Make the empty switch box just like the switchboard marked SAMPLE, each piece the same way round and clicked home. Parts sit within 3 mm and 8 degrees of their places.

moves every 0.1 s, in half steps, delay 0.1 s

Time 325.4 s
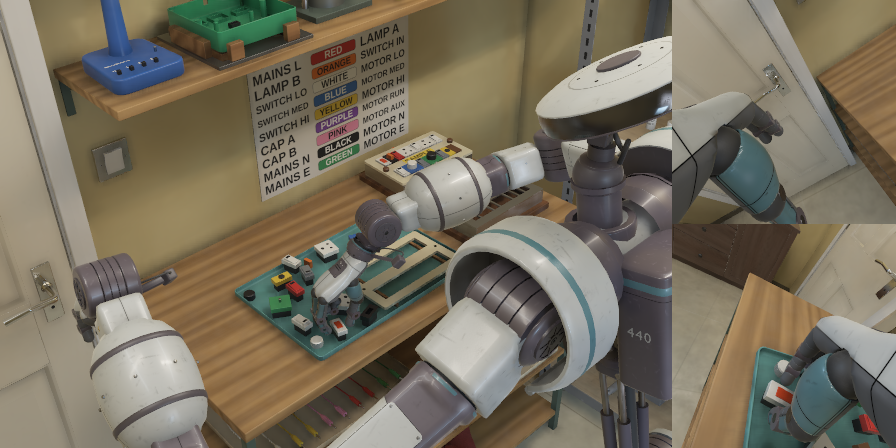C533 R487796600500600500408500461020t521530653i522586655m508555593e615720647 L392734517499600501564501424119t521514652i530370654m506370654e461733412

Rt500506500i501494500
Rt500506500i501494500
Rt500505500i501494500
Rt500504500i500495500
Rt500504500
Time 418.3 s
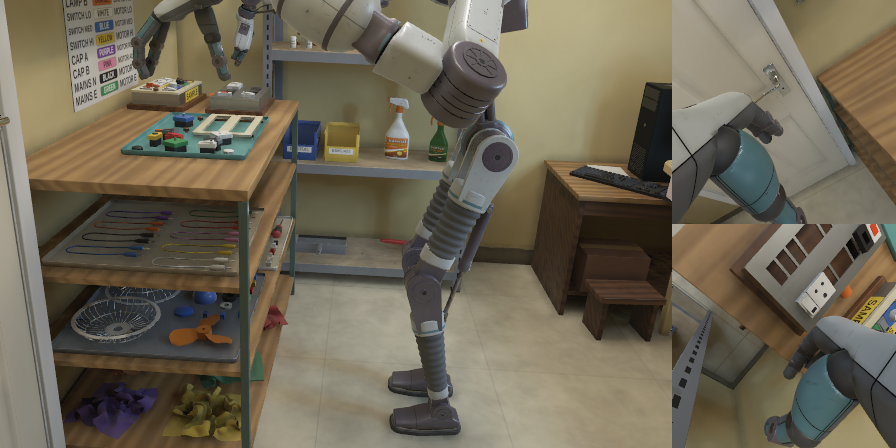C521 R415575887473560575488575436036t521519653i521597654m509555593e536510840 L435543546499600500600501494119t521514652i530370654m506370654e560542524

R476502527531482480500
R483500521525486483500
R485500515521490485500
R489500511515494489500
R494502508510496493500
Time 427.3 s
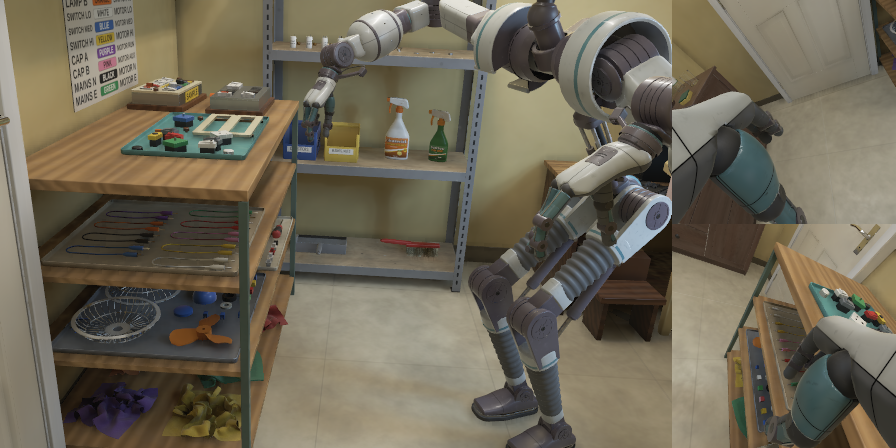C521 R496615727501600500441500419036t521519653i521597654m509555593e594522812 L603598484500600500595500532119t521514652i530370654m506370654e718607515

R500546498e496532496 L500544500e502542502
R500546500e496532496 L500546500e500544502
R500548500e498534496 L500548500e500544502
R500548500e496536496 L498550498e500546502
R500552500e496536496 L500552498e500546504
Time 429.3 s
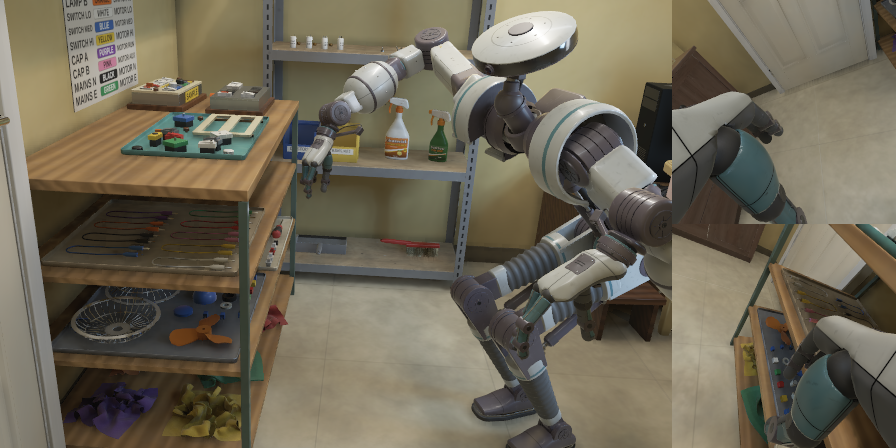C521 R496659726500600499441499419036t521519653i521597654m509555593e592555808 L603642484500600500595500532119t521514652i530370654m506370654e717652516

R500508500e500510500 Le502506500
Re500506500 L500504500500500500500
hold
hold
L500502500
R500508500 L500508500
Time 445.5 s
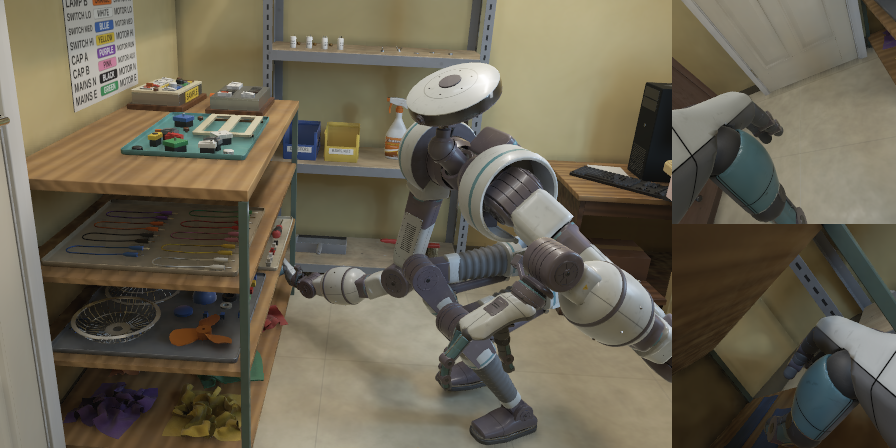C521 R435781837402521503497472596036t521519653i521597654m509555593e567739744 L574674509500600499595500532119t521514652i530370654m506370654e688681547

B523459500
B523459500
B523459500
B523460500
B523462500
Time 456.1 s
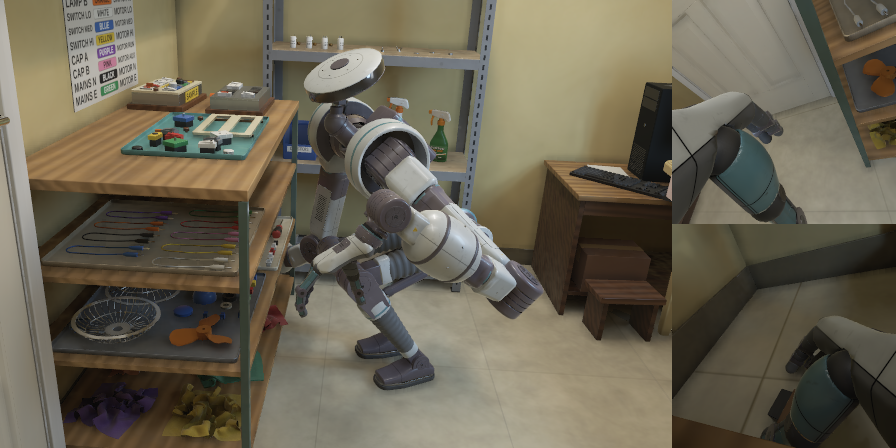C521 R382822895429570495503510599053t521508653i521608654m509555593e500739801 L508674570500600499595500532119t521514652i530370654m506370654e623681606

R498508498504500496500
R498508496504500496500
R502500500502504502500
hold
R500500500498502502500
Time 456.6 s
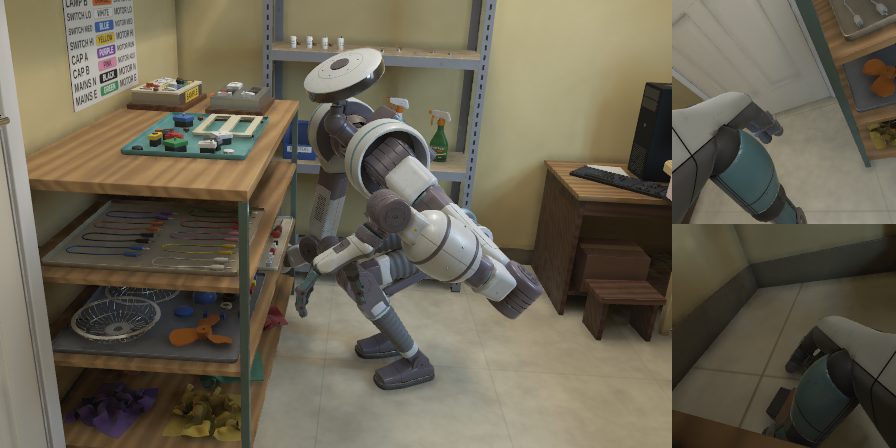C521 R382822895429571496503509600053t521508653i521608654m509555593e500739800 L508674570500600499595500532119t521514652i530370654m506370654e623681606

hold
hold
hold
R500500500502502500500t500503500i500495500
Rt500507500i500492500
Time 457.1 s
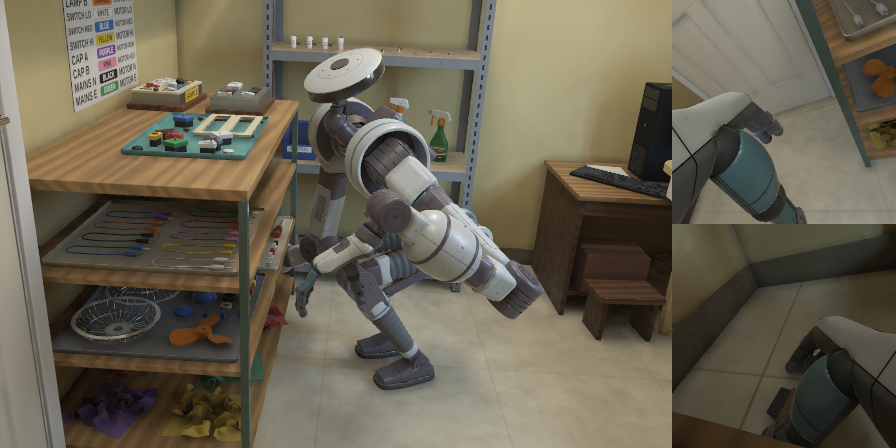C521 R382822895429571496503509600052t521509653i521607654m509555593e499739800 L508674570500600499595500532119t521514652i530370654m506370654e623681606

Rt500510500i500489500
Rt500511500i500489500
Rt500510500i500489500
Rt500510500i501489500
Rt500509500i501490501
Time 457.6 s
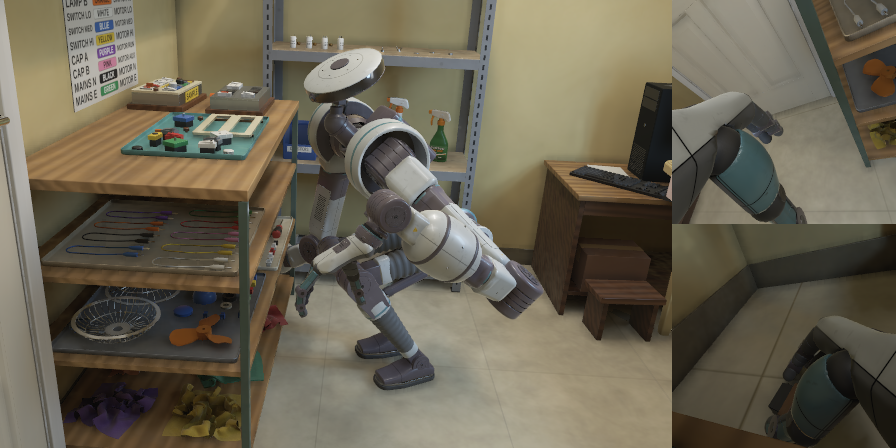C521 R382822895430571496503509600028t521523653i522590654m509555593e499739800 L508674570500600499595500532119t521514652i530370654m506370654e623681606

Rt500509500i500496500
Rt500500499i500498499
Rt501505499i501493498m500500497
Rt502510498i502487497m500499496
Rt502512498
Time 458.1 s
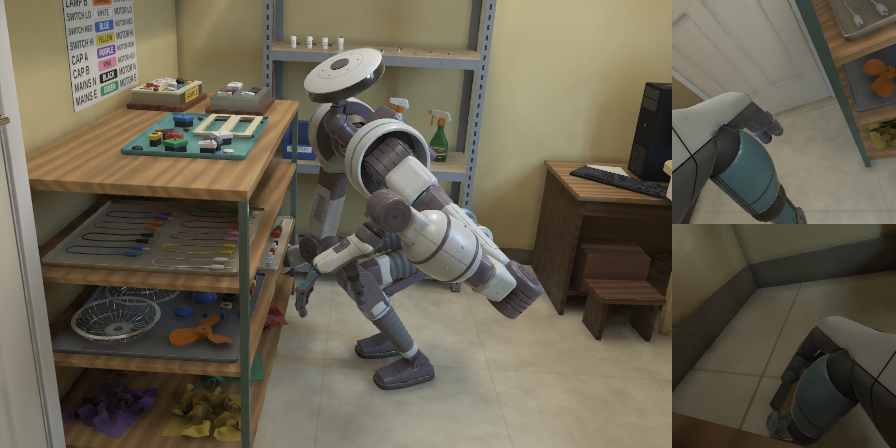C521 R382822895430571496503509600024t521526653i523586654m509554590e499739800 L508674570500600499595500532119t521514652i530370654m506370654e623681606

Rt502515497i502486497m500500496
Rm500500496
R500502498t501513498m500500496
Rm500500496
hold
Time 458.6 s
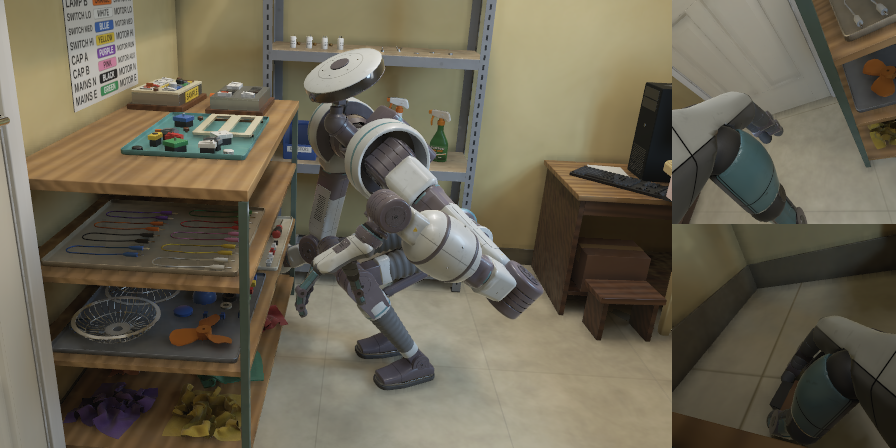C521 R382822895430571496503509600023t521527653i523586654m509554584e499739800 L508674570500600499595500532119t521514652i530370654m506370654e623681606

R500502500m500500496
hold
Rm500501497
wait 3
R500502500
hold
hold
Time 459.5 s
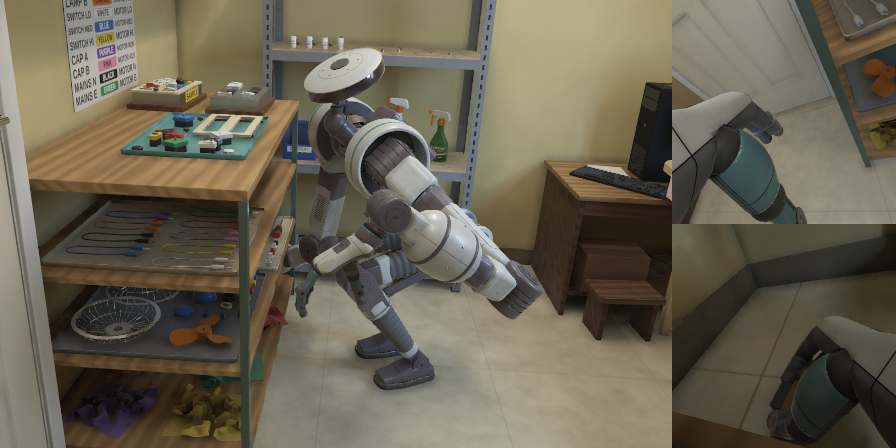C521 R382822895430571496503509600024t521527653i523586654m509555579e499739800 L508674570500600499595500532119t521514652i530370654m506370654e623681606

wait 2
Rt501507499i501493499
Rt500501500i500500501
Rt500499500i500501500
hold
Rt500499500i500500499
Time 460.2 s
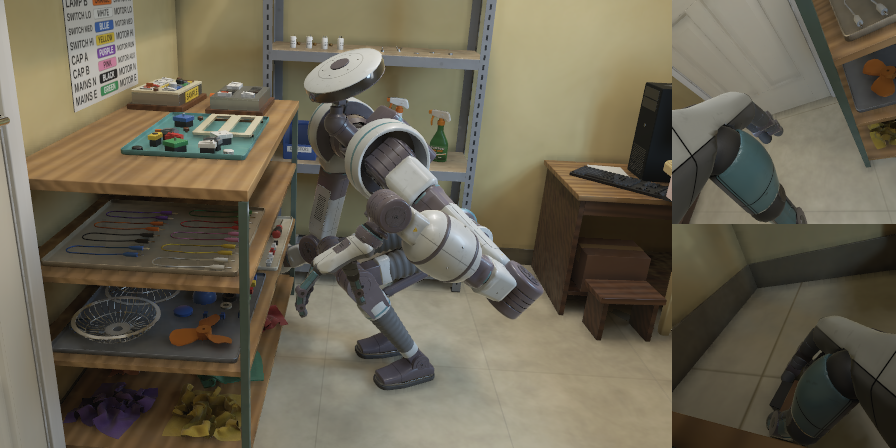C521 R382822895430571496503509600026t521525653i522588655m509555579e499739800 L508674570500600499595500532119t521514652i530370654m506370654e623681606

Rt500499500i500501500
Rt500495500i499505500m500500501
Rt500492500i499511500m500499506
Rt500490500i499512500m500498509
Rt501489500i500512500m500499509
Rt501491500i500512500m500500507
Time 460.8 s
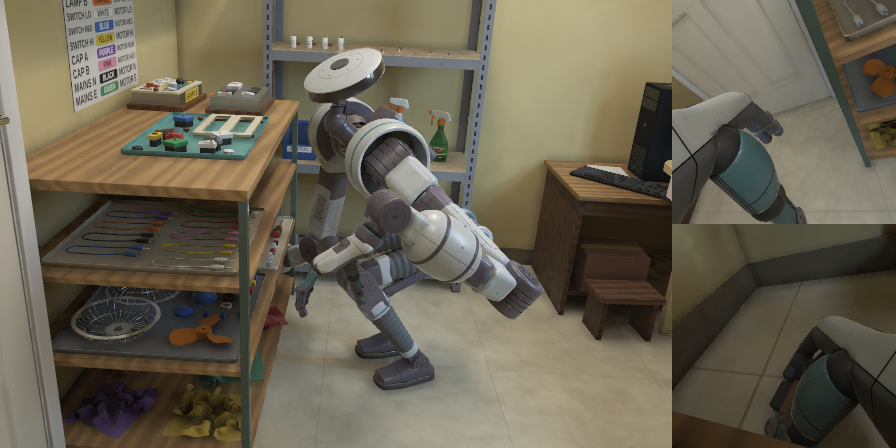C521 R382822895430571496503509600040t521516653i522599654m509553587e499739800 L508674570500600499595500532119t521514652i530370654m506370654e623681606

Rt500495500i499511500
Rt500497500i499508500
Ri499506500m500501501
hold
Rt500499500
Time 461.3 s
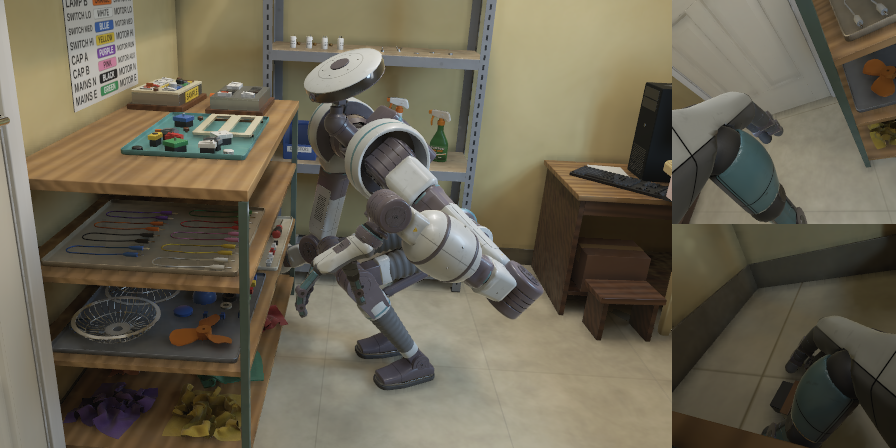C521 R382822895430571496503508600054t521508653i521610655m509555593e499739800 L508674570500600499595500532119t521514652i530370654m506370654e623681606

R500502500i499502499
R500500500
R502500500i499501499
R502500502502502500500i499500500
R504500504i500499500
R504498504502502500500i500498500
R504500504502502500500i501497500
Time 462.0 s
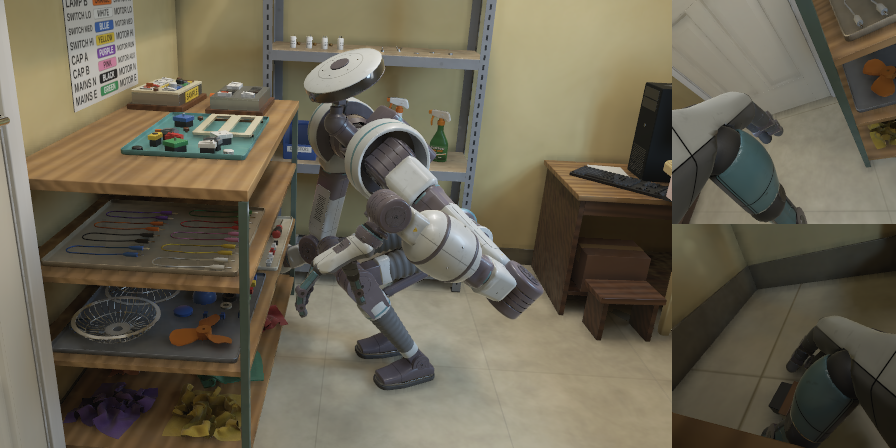C521 R383822896430571497504507600053t521508653i521609654m509555593e499739799 L508674570500600499595500532119t521514652i530370654m506370654e623681606

R504500506502502500500t500501500
R506500506502502500500
R506500506504502498500
R506502506504502498500
R506502506
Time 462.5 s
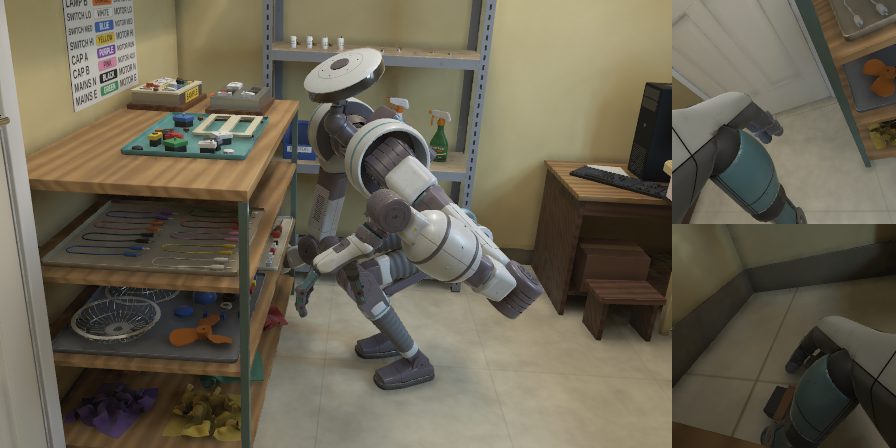C521 R384822898430572500505505600052t521509653i522608654m509555593e498739798 L508674570500600499595500532119t521514652i530370654m506370654e623681606

R506504506502502500500
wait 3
R500500500
hold
hold
Rt500503500i500495501
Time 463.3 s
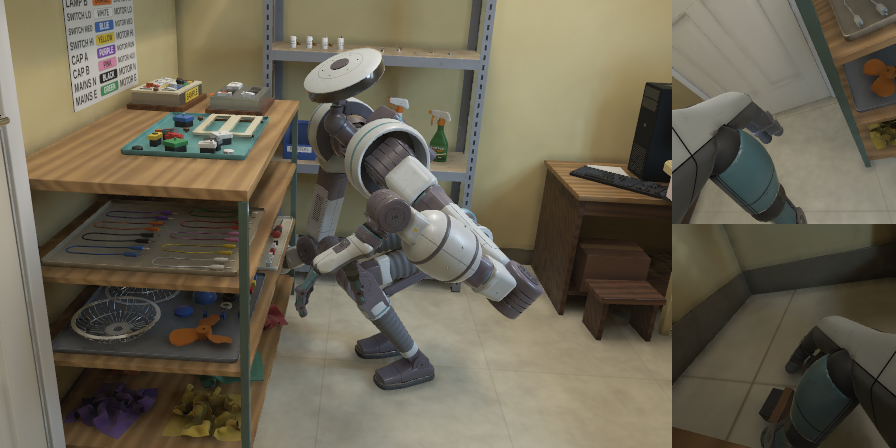C521 R385823898430572501506504600052t521509653i522607654m509555593e497739797 L508674570500600499595500532119t521514652i530370654m506370654e623681606

Rt500506500i500491501
Rt500509500i500489500
Rt500511500i500489500
R500500500t500510500i500489500
Rt500510500i501489500
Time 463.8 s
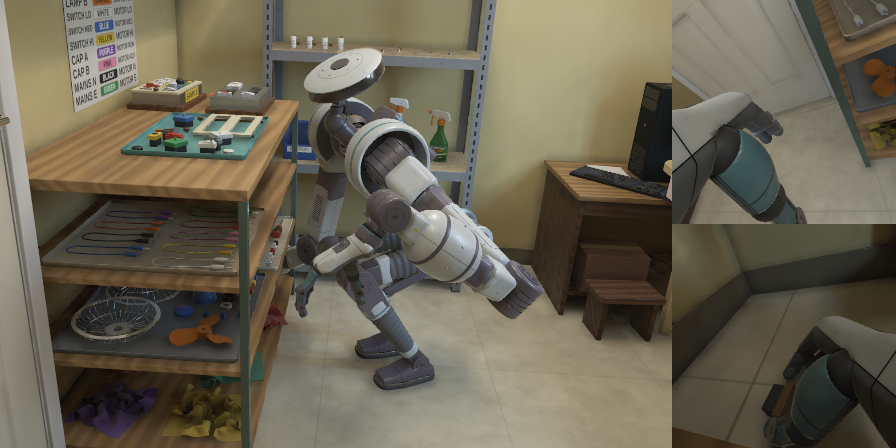C521 R385823898430572501506504600030t521522653i522591655m509555593e497739797 L508674570500600499595500532119t521514652i530370654m506370654e623681606

Rt500509500i501495500
Rt500499500
Rt501502499i501493499m500500499
Rt501508498i502487497m500499496
Rt501514497i502485496
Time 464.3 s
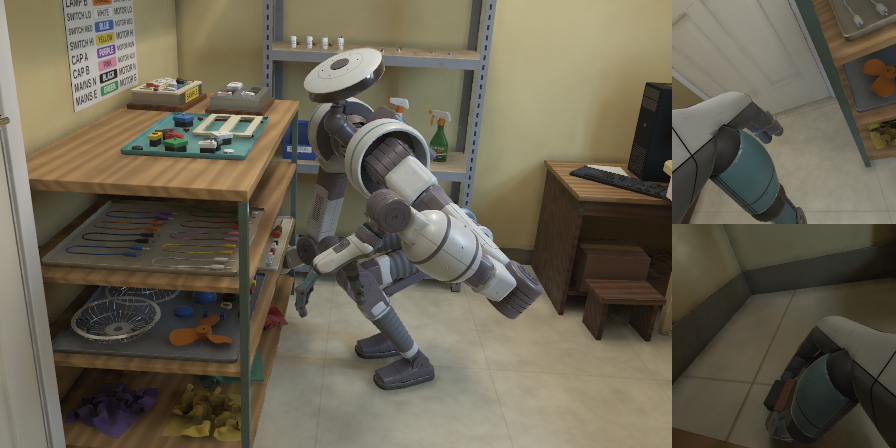C521 R385823899430572501506504600024t522525653i523585654m509554591e497739797 L508674570500600499595500532119t521514652i530370654m506370654e623681606

Rm500500496
Rt501516497i502486497m500500496
Rm500500496
Rm500500496
Rt501514498m500500496
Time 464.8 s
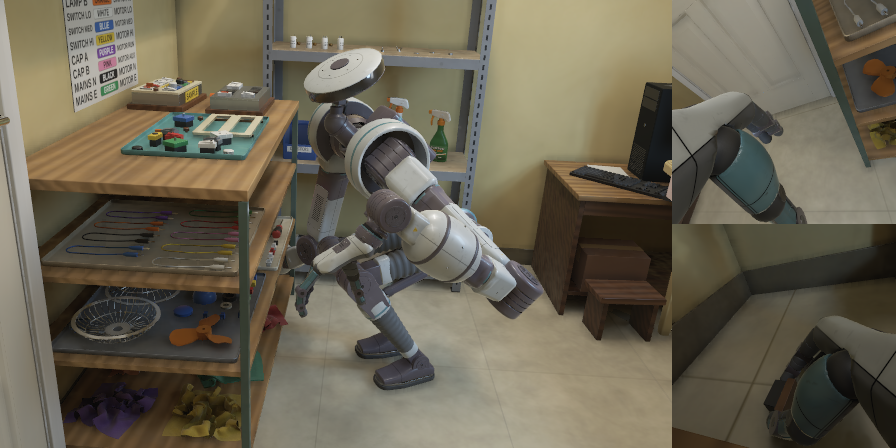C521 R385823899430572501506504600023t521526653i523584654m509554584e497739797 L508674570500600499595500532119t521514652i530370654m506370654e623681606

hold
R500498500m500500496
R498496500502502500500
R496492502506500502500
R492490502506498504500t502515497m500502499
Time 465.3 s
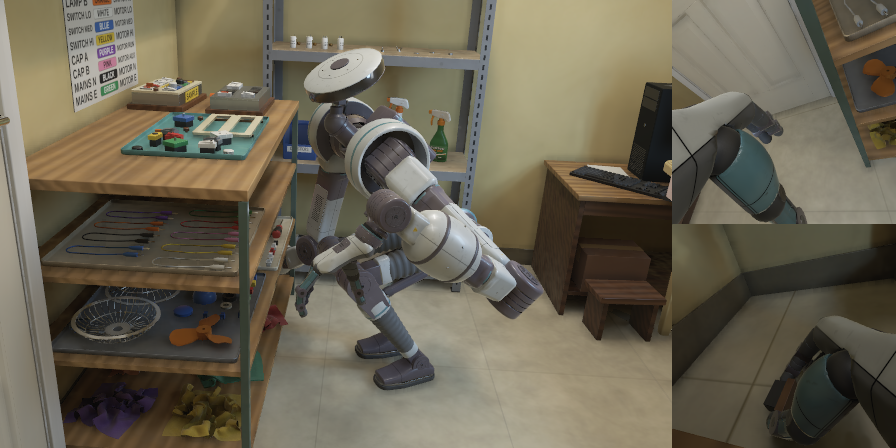C521 R384822898430571502506503600023t521526653i523584654m509554579e496739796 L508674570500600499595500532119t521514652i530370654m506370654e623681606

R492484508508498508500
R488476507509498511500
R486470505511496513500
R484466505513494513500
R482462505515494515500
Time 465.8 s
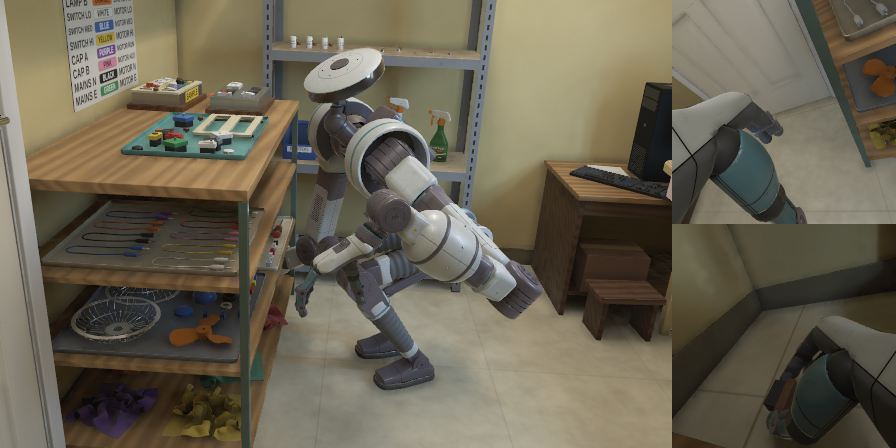C521 R380814900423564506502493600024t522526653i523584654m509556579e497739796 L508674570500600499595500532119t521514652i530370654m506370654e623681606

R480456505515494517500
R480452503517492519500
R480448503519492521500
R480446499519492521500
R482446497519492521500
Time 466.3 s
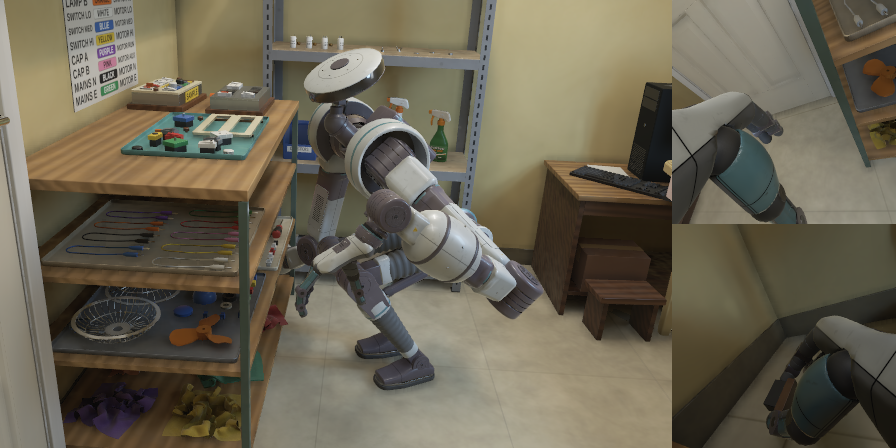C521 R375802901414550510499479598024t522526653i523584654m509556579e498739797 L508674570500600499595500532119t521514652i530370654m506370654e623681606

R486448495519490521500
R488452495517492519500
R490458493513492517500
R492466494511494513500
R496474496509496511500
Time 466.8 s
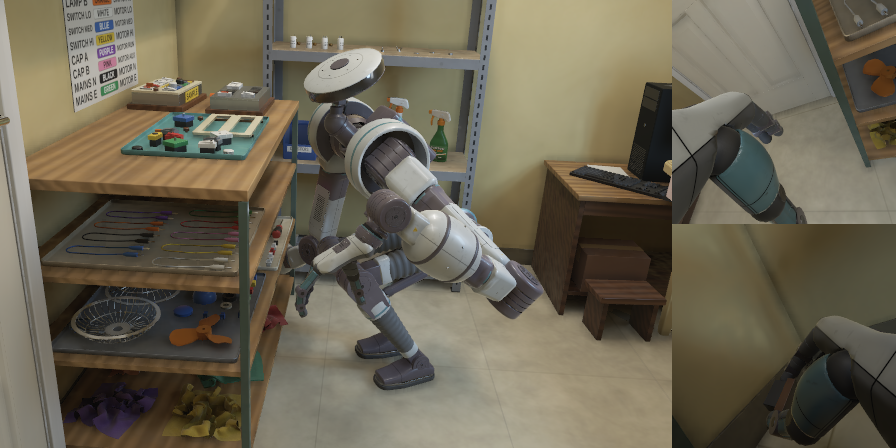C521 R372789900407536510496465593024t522526653i523584654m509556579e499739798 L508674570500600499595500532119t521514652i530370654m506370654e623681606

R496480496506496508500
R498488496504498506500
hold
hold
hold
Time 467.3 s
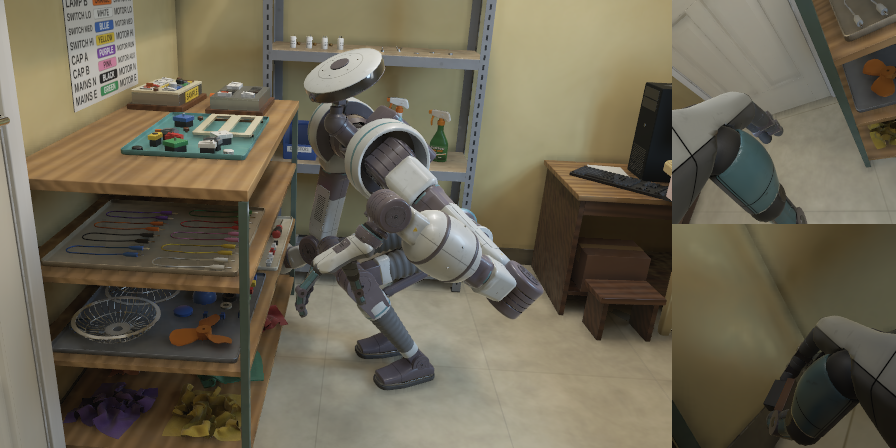C521 R372787899406532510497462593024t522526653i523584654m509556579e499739798 L508674570500600499595500532119t521514652i530370654m506370654e623681606

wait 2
B499503500
B497506500
R500498500 B495509500
B493512500
B491515500
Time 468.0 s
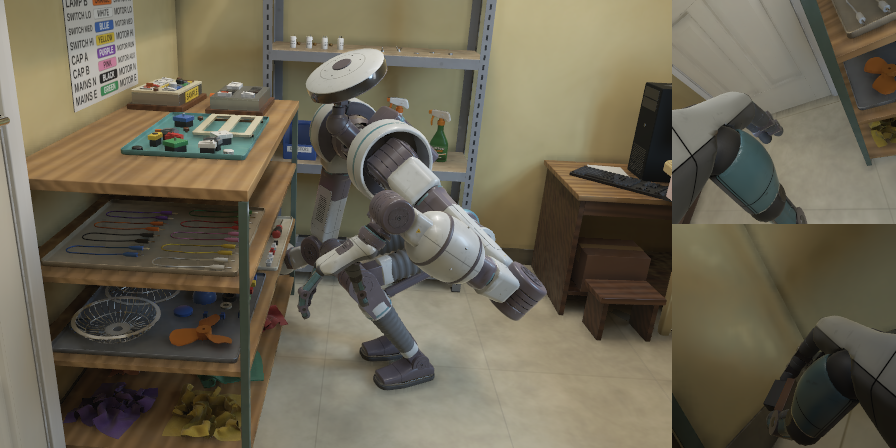C521 R375787896406532509497463593024t522526653i523584654m509556579e502739796 L511674567500600499595500532119t521514652i530370654m506370654e626681604

B490519500
B489521500
B487524500
B485526500
B484529500
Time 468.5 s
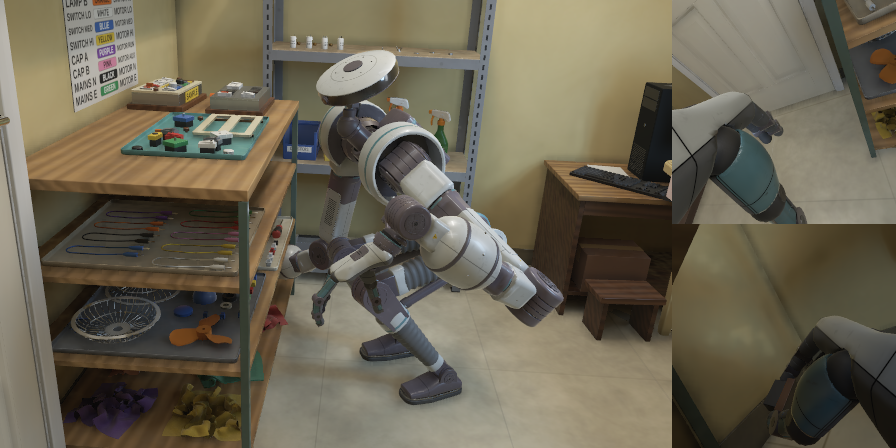C521 R384787888406532509497462593024t522526653i523584654m509556579e511739787 L520674559500600499595500532119t521514652i530370654m506370654e635681595

B483531500
B482533500
B481535500
B480537500
B479538500
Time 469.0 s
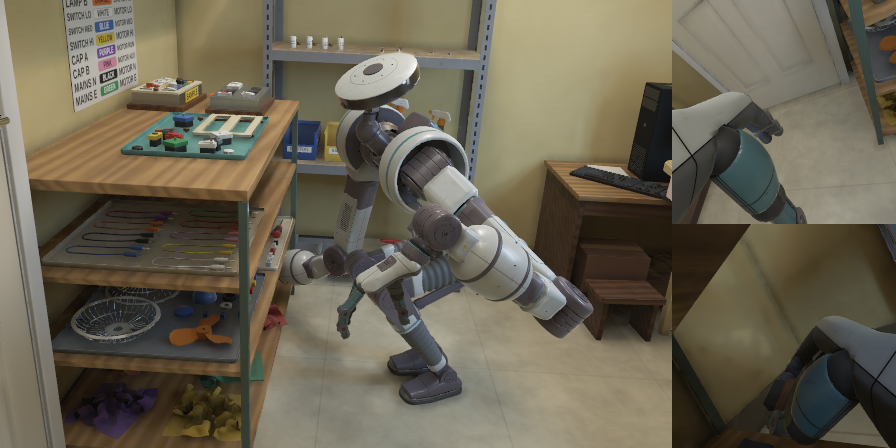C521 R398787875406532509497462593024t522526653i523584654m509556579e526739774 L534674546500600499595500532119t521514652i530370654m506370654e650681582

Rt503514498i501486497 B479539500
B478541500
B477542500
B477542500
B477542500
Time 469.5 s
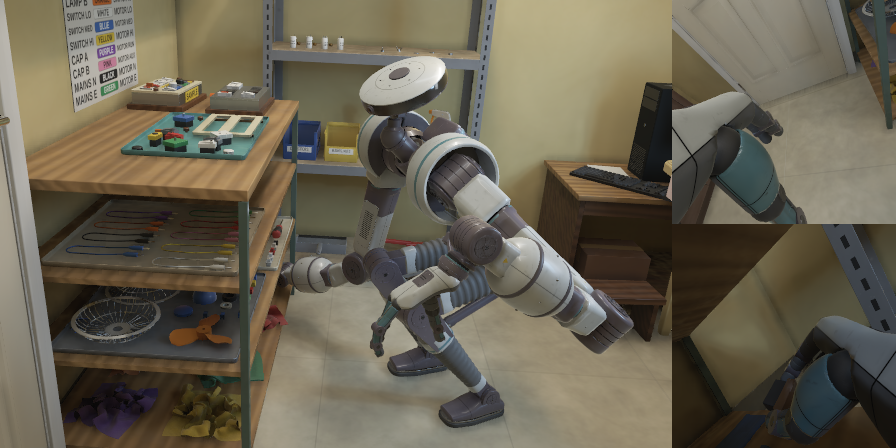C521 R417787857406532510497462593024t523526653i523584655m509556579e543739758 L554674528500600499595500532119t521514652i530370654m506370654e667681566

B477542500
B477542500
B477542500
Rt500515497 B478541500
B478540500
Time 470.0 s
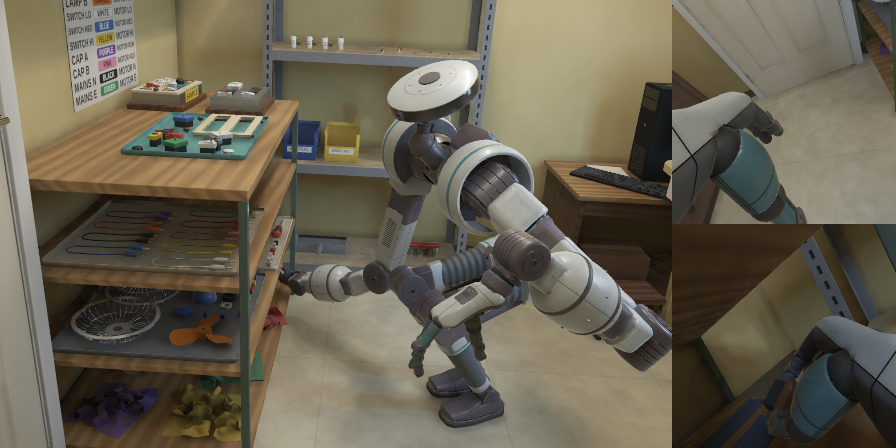C521 R433787842406532510497462593024t523526653i523584655m509556579e561739741 L570674513500600499595500532119t521514652i530370654m506370654e685681549

B479539500
B479538500
B480537500
B481535500
B483532500
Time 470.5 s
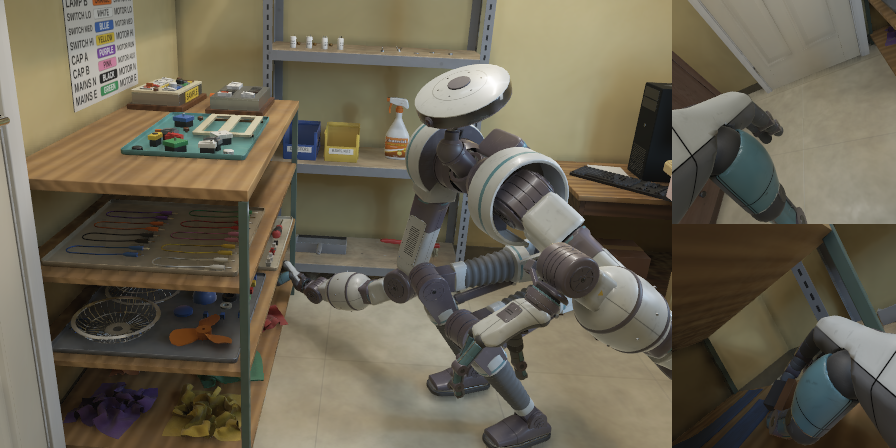C521 R449787827406532510497462593024t522526653i523584655m509556579e577739726 L586674498500600500595500532119t521514652i530370654m506370654e701681534

B484530500
B485528500
B486526500
B487523500
B489520500
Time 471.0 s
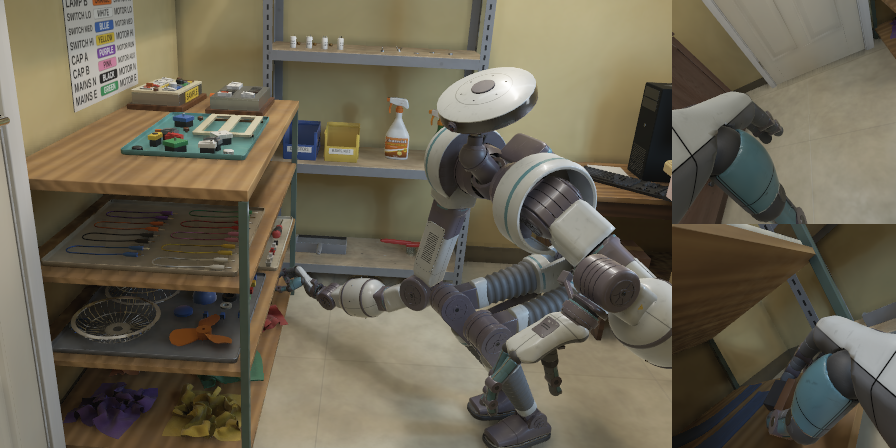C521 R460787816406532510497462593024t522526653i523584655m509556579e588739715 L597674487500600500595500532119t521514652i530370654m506370654e712681523

B491517500
B492514500
B494511500
B496508500
B498505500
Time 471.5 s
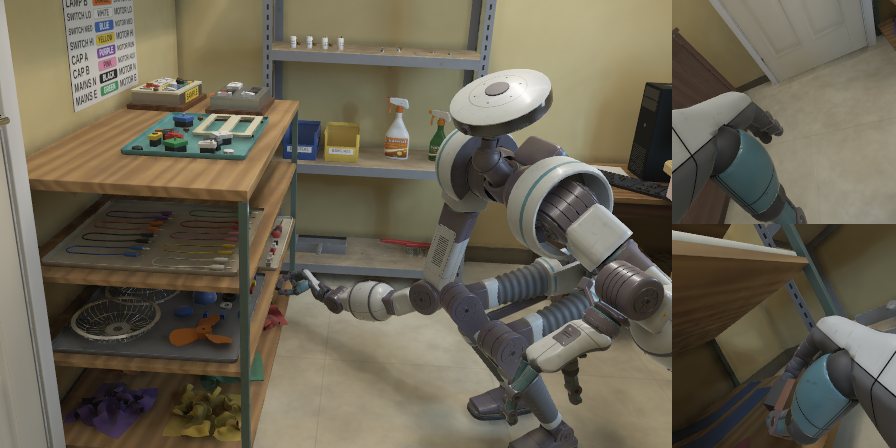C521 R466787810406532510497462593024t522526653i523584655m509556579e594739710 L603674482500600500595500532119t521514652i530370654m506370654e718681518

hold
hold
hold
hold
hold
R509494515502500496500
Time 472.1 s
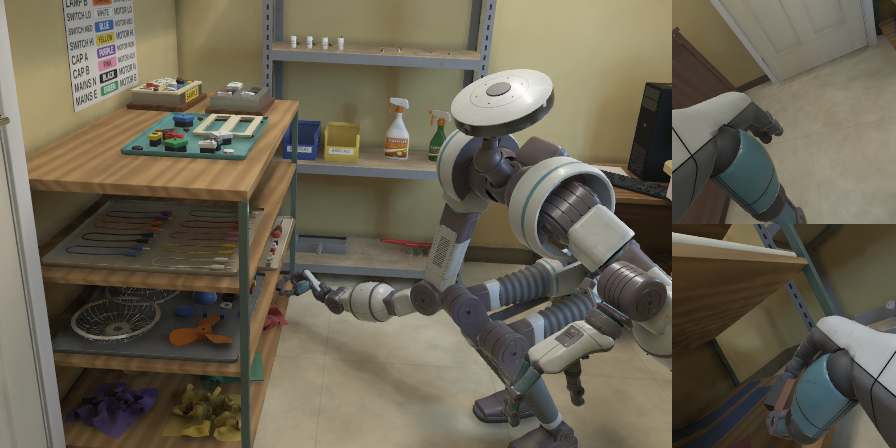C521 R466787810406532509497462593024t522526653i523584655m509556579e594739710 L603674481500600499595500532119t521514652i530370654m506370654e718681517

R522488531504500494500
R539476552509498488500
R550468565513498485500
R559452582517498479500
R567442588519498477500
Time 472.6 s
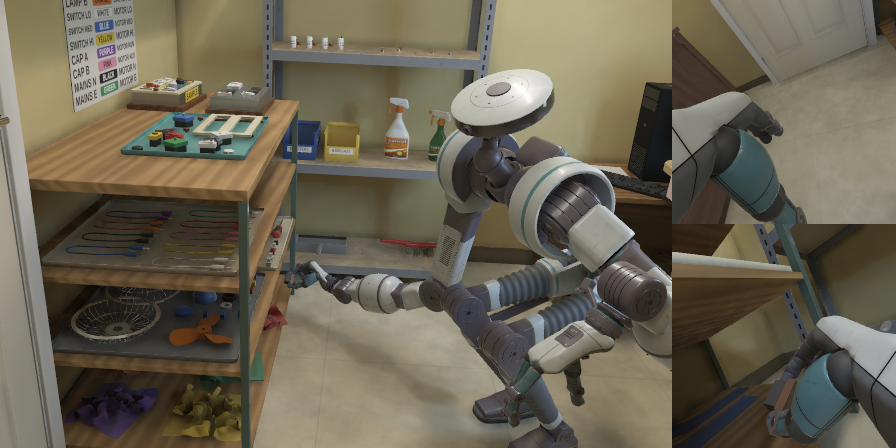C521 R477781824410542512491455589024t522526653i523584655m509556579e606738720 L603674481500600499595500532119t521514652i530370654m506370654e718681517

R571424592522498473500
R569418586524498471500
R562408578526498471500
R556408567526498473500t500514497i502485496
R547404553525498475500
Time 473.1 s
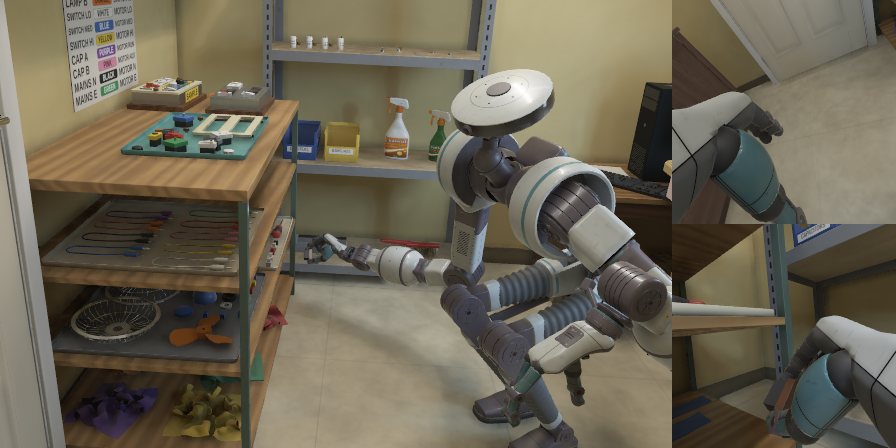C521 R494760845422559521477442578023t522526653i523584655m509556579e629729741 L603674481500600499595501532119t521514652i530370654m506370654e718681517

R540404540525498475500
R533404526525498477500
R527406514527498478500e561446558
R520410499527498480500e555448549
R513412489525498481500
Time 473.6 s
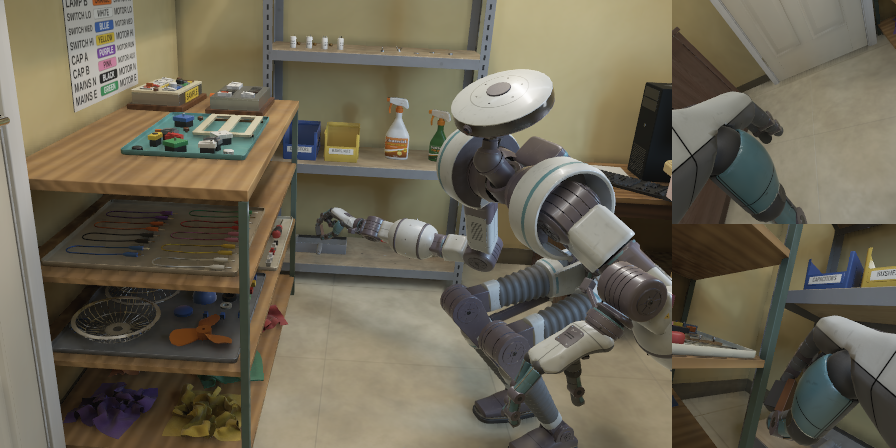C521 R502736851435567535463431563024t521526653i523584654m509556579e646715757 L603674481500600499595500532119t521514652i530370654m506370654e718681517

R509424479523498483500
R506432474521496485500
R504446470519496489500
R502456470515496491500
R501472476510496495500
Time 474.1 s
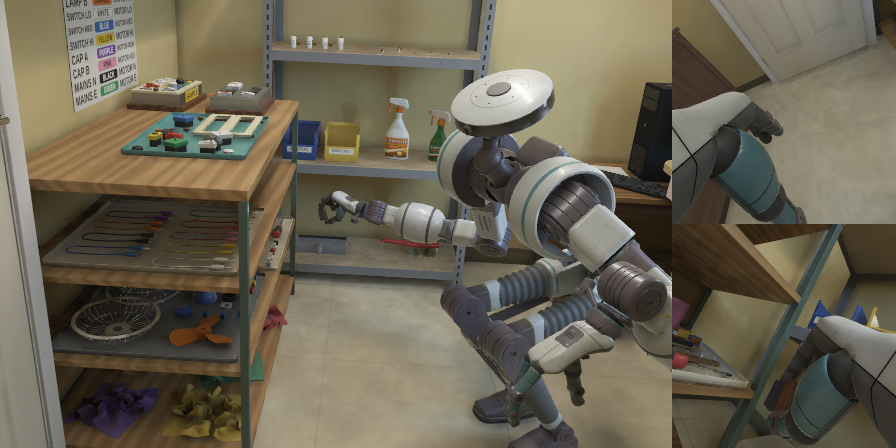C521 R504721845442568545453427549024t521526653i523584654m509556579e654707763 L603674481500600499595500532119t521514652i530370654m506370654e718681517

R499480482506496496500
R500492492504498498500
hold
hold
hold
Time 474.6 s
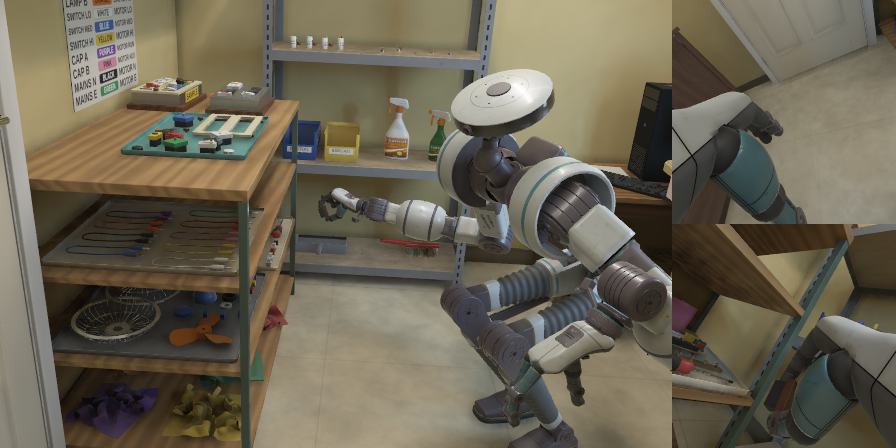C521 R504718843442567547451426546024t521526653i523584654m509556579e656706763 L603674481500600499595500532119t521514652i530370654m506370654e718681517

R500498500 L500498500
R500492500e498498498 L500492500e502492498
R500484500e496496494 L500484500e502484498
R500476500e496494492 L500476500e502476496
R500470500e496488494 L502470500e502470494
R500464500e498480496 L502464500e502464494
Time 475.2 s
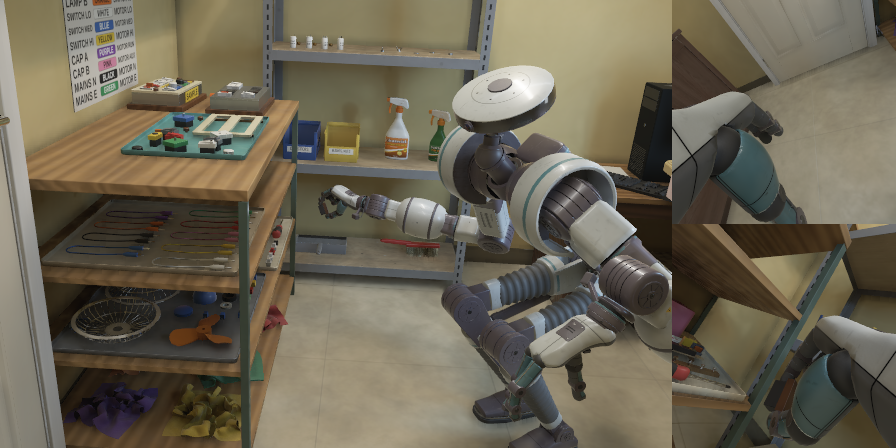C521 R504713843442567547451426546024t521526653i523584654m509556579e655704762 L603669481500600499595500532119t521514652i530370654m506370654e719676516

R500456500e498474496 L500456500e502458494
R500450498e498468498 L500448500e502452492
R500444498e498466500 L500442500e503448490
R500444500e498464500 L500444500e503450490
R500446500e496464500 L500448502e502452494
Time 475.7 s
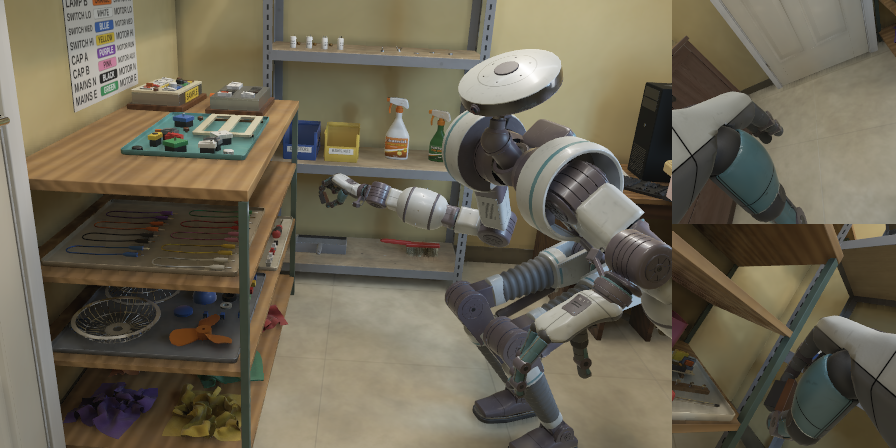C521 R504700842442567547451426546024t521526653i523584654m509556579e655696762 L603656481500600499595501532119t521514652i530370654m506370654e719664514

R500450500e496464498 L500450502500500502500e504450496
R500452500e496464498 L500452500e506452496
R500456500e496466498 L500454500e504452496
R500458500e496466496 L500458500e502456496
R500460500e496466494 L500460500e504456498
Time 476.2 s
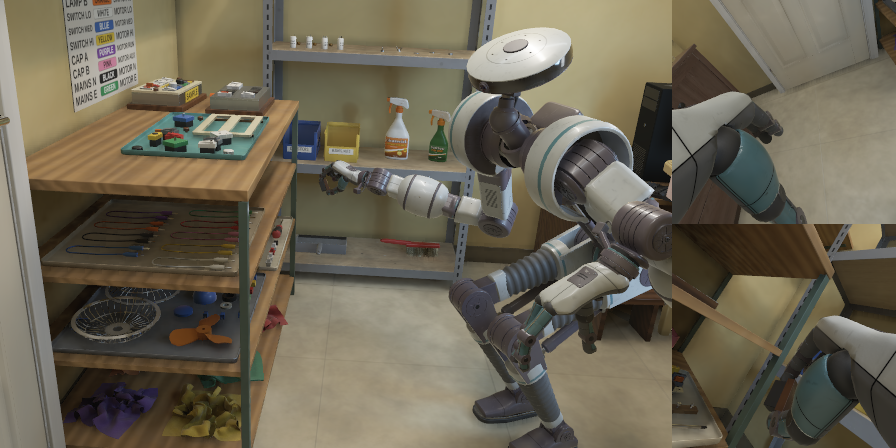C521 R504688842442567547451426546024t521526653i523584654m509556579e654687761 L603644482499600499595501531119t521514652i530370654m506370654e720652513

R500458500498500502500e496464496 L500458498e504454498
R498456500t502515498i502486497e496464496 L500456500e504452498
R498454500e496462498 L500454500e502452496
R498456500e496464496 L500456500e502454496
R500456500e496464496 L500456500e502454498
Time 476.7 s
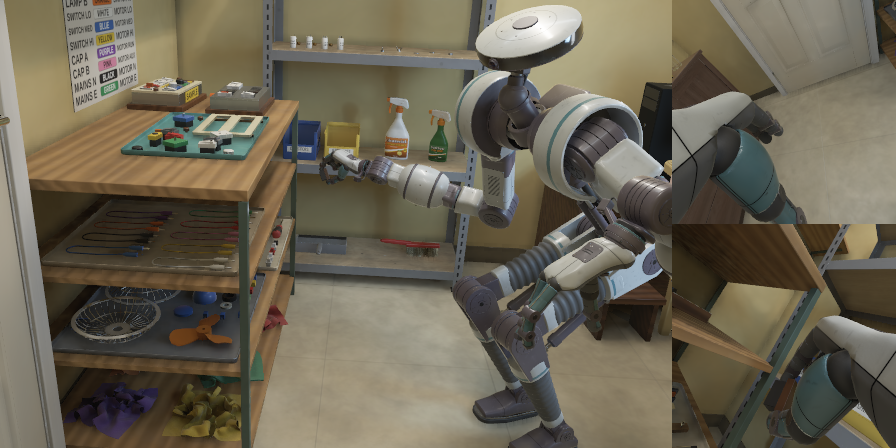C521 R504677843442567546452426546024t521526653i523584655m509556579e653678760 L603633481499600500595501532119t521514652i530370654m506370654e721640512

R500458500e496464494 L500458500e502456498
R500458500e498462496 L500458500e502454498
R500456500e498462498 L500456500e502454496
R500458500e498464496 L500460500e502456498
R500460500e496464496 L500460500e502458498
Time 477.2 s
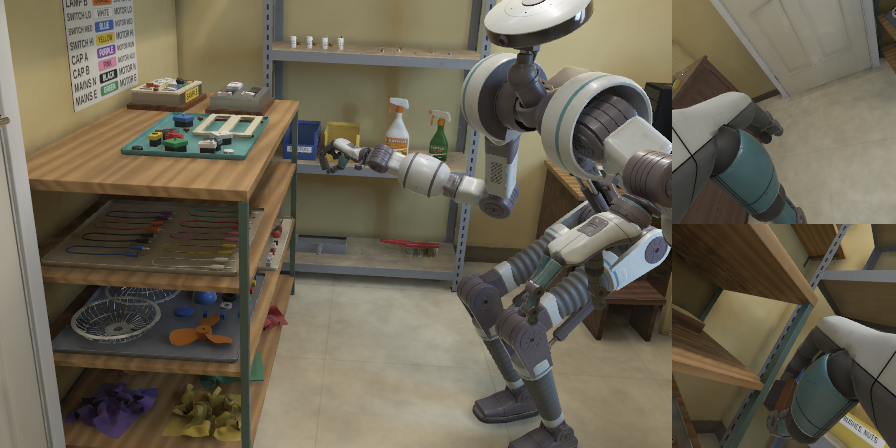C521 R504666842442567546452426546024t521526653i523584655m509556579e652668759 L603622481499600499595501531119t521514652i530370654m506370654e721628511

R500458500e498464496 L500458500e502456498
R500454500e498462498 L500456500e500456496
R500456500e498464496 L500458500e500458498
R500460498e496464496 L500460500e500458498
R500458498e498464496 L500456500e500458496
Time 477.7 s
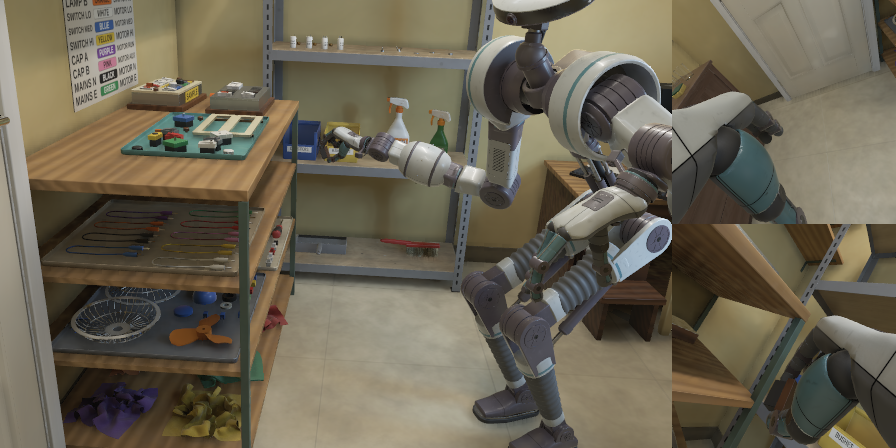C521 R504655842442567546452426546024t521526653i523584655m509556579e651659758 L603611481499600500595501532119t521514652i530370654m506370654e722617511

R500458500e498464498 L500458500e498458496
R500458500e496464498 L500458500e498460496
R500458500e496464498 L498458500e498460496
R500460500e496464496 L498458500e498460498
R500456500e496462498 L500456500e498458496
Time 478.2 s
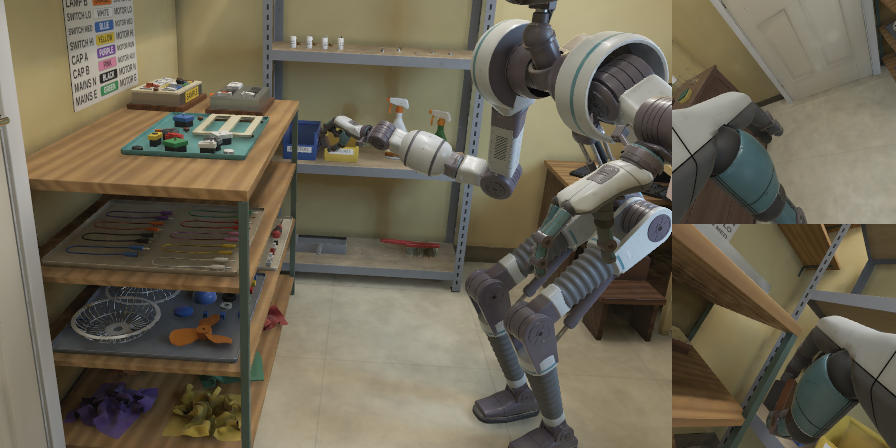C521 R504643842442567546452426546024t521526653i523584655m509556579e651650758 L603599481499600499595501532119t521514652i530370654m506370654e721607510

R500456500e496464498 L500456500e498458496
R500456500e496464498 L500458500e498460496
R500458500e496464498 L500458500e496462496
R500458500e496464496 L500458500e496462498
R500456500e496464496 L500456500e496460498
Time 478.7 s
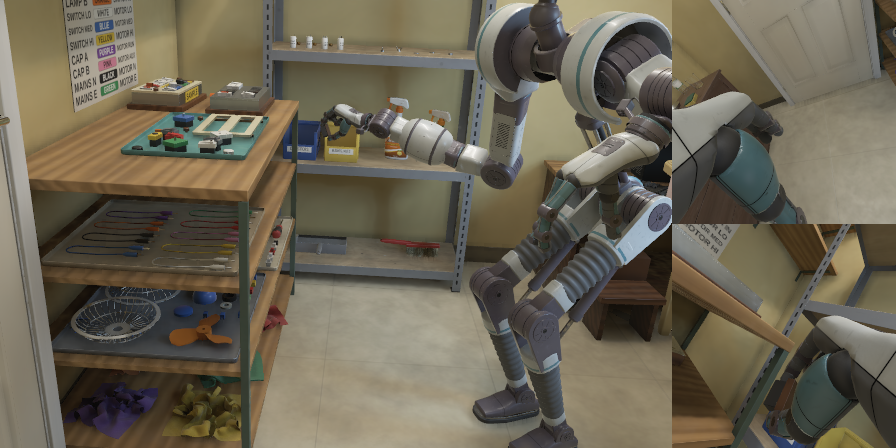C521 R504632842442567546452426546024t521526653i523584655m509556579e650641757 L603588481499600500595501532119t521514652i530370654m506370654e721597509

R500456500e496464496 L500458500e496460498
R500456500e496464498 L500456500e496460496
R500458500e496466496 L500458500e496462496
R500460500e494466494 L500460500e496462498
R500466500502500498500e495466490 L500466500500500498500e498464502
